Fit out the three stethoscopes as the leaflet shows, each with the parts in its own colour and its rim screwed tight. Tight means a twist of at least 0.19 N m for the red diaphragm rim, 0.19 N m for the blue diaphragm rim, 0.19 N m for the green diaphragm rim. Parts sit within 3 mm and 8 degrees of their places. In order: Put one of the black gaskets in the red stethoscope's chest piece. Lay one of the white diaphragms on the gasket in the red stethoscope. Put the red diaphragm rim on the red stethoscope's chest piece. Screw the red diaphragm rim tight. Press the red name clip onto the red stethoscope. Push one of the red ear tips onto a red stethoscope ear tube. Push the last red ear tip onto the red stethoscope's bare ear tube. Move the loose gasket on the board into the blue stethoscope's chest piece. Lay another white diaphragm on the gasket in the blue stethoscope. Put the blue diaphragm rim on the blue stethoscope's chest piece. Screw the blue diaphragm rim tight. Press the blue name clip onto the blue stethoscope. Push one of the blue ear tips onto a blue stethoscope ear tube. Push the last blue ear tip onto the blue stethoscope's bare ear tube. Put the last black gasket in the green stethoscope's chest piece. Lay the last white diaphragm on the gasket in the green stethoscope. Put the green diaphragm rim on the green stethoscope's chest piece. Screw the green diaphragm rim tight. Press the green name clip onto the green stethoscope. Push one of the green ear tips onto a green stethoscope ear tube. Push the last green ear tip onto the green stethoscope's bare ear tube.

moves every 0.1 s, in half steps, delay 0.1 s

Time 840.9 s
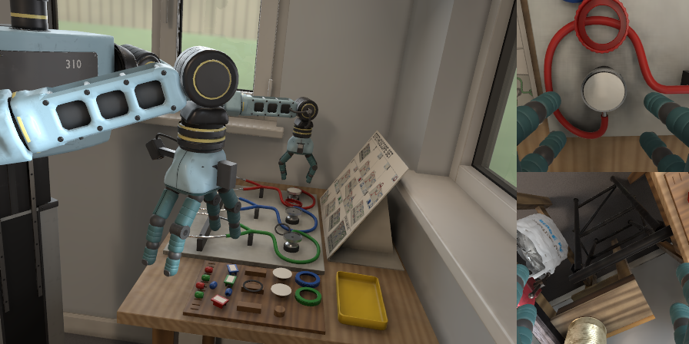C518 R488571376500600501556499583112t519434631i519566631m481566631r481434631e416536358 L542611577499600501401499513064t519540631i519460631m481461631r481540631e469551558

L485476408e480546489
L488480423e493556473
L493484444e503550469
L494490467
hold
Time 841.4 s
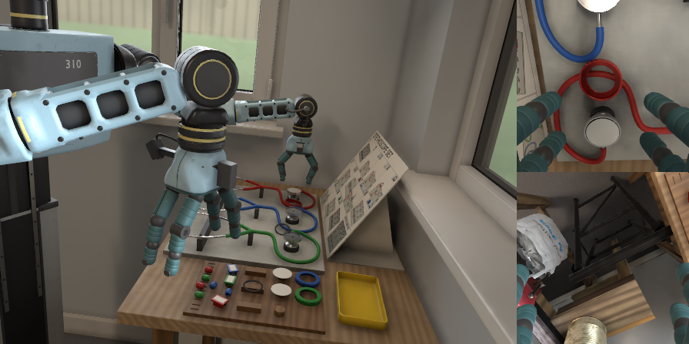C518 R488571376500600501556499583112t519434631i519566631m481566631r481434631e416535358 L540607562499600501401499513064t519540631i519460631m481461631r481540631e465559556

hold
hold
hold
L497498500500508500500
L497500500498518501500
L497500500497532502500
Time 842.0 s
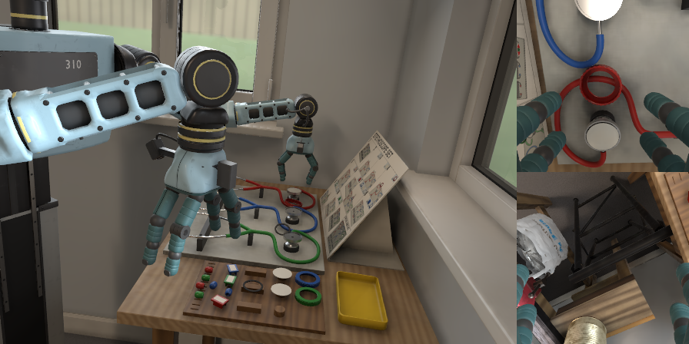C518 R488571376500600501556499583112t519434631i519566631m481566631r481434631e416536358 L540607561499600500401499514064t519540631i519460631m481461631r481540631e465561555

L498500501495542503500
L500500500495548503500
L500500500495550503500
L500500500495552503500
L498502501495552506500
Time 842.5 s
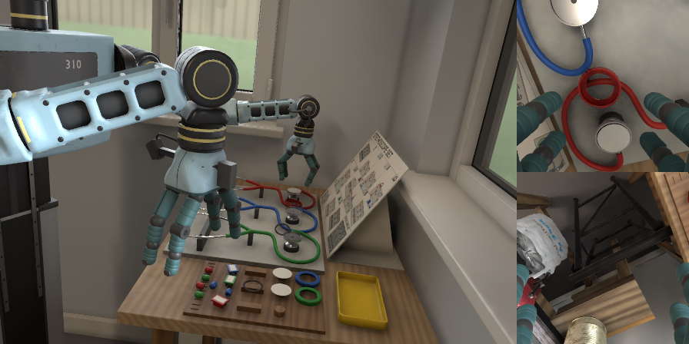C518 R488571376500600501556499583112t519434631i519566631m481566631r481434631e416536358 L540607561497600498408498539064t519540631i519460631m481461631r481540631e466558556

L498502501495552506500
L497502502495550506500
L497500500495550503500
L497500500495552503500
L497500500495552503500
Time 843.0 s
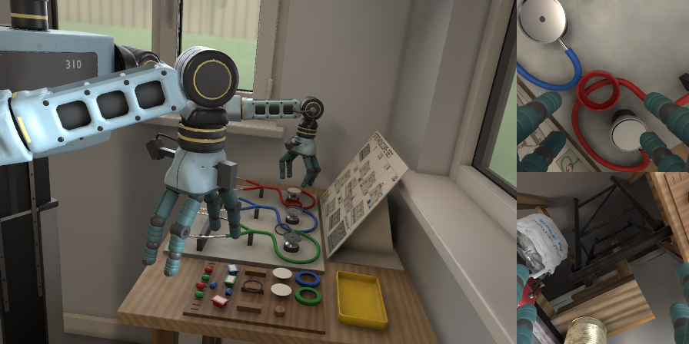C518 R488571376500600501556499583112t519434631i519566631m481566631r481434631e416536358 L541608561492600497427496569064t519540631i519460631m481461631r481540631e469555556

L497500500496552505500
L497500502496552505500
L496500501496552505500
L497500502493552505500
L497500500493552505500
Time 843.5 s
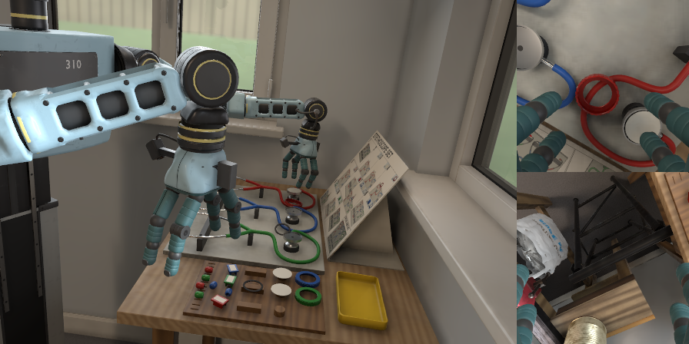C518 R488571376500600501556499583112t519434631i519566631m481566631r481434631e416536358 L541608562487599497456497590064t519540631i519460631m481461631r481540631e472552555

L497500500493552505500e515498487
L496502498496550505500
L494504499500550510500
L496506498503548515500
L497504500507546517500
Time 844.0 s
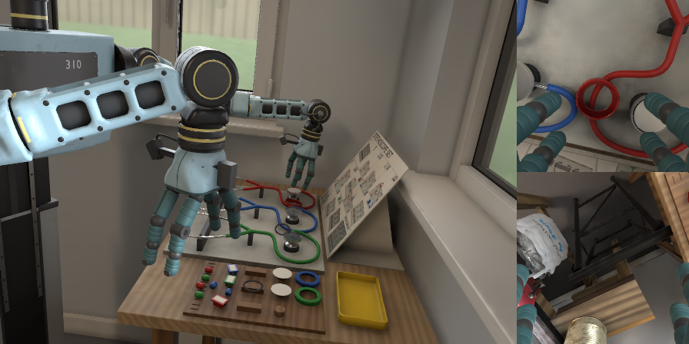C518 R488571376500600501556499583112t519434631i519566631m481566631r481434631e416536358 L541609562482598499490499599064t519540631i519460631m481461631r481540631e475551553

L499504498508546519500
L498504497509546520500
L498504497509548520500
L498504497512548521500
L497506500512548521500
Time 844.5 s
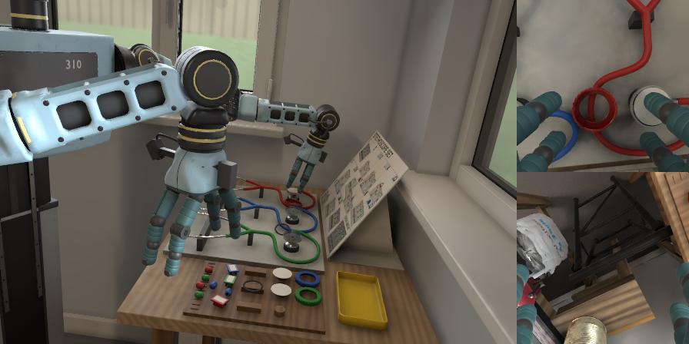C518 R488571376500600501556499583112t519434631i519566631m481566631r481434631e416536358 L541610563471595511522495597064t519540631i519460631m481461631r481540631e481551547

L497506500512546521500
L496506498509546520500
L496506498509548520500
L496506498509548520500
L496508498511548522500
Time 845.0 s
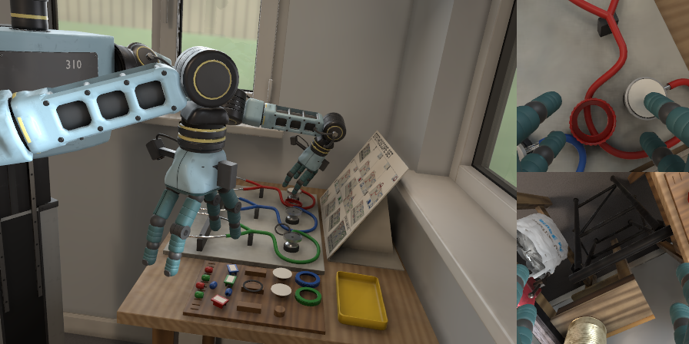C518 R488571376500600501556499583112t519434631i519566631m481566631r481434631e416536358 L541612563464589528552494585064t519540631i519460631m481461631r481540631e485551541

L498506497511546522500
L498506497509546520500
L497508495509546520500e503500493
L495514496511546522500
L493520497512546524500
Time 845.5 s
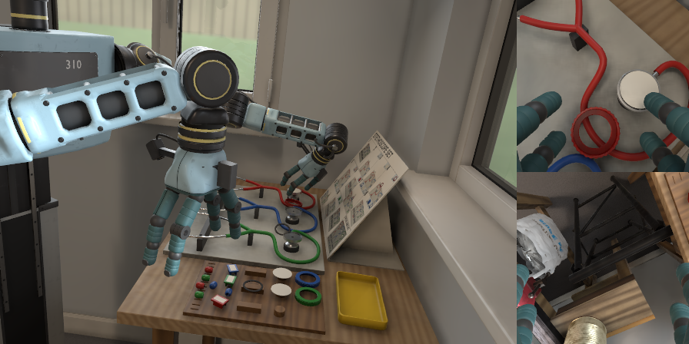C518 R489571376500600501556499583112t519434631i519566631m481566631r481434631e416536358 L541613563464581546577499564064t519540631i519460631m481461631r481540631e486553539

L494526499510544525500
L494528499510544525500
L496524498509536520500
L496518498507530517500
L496512498
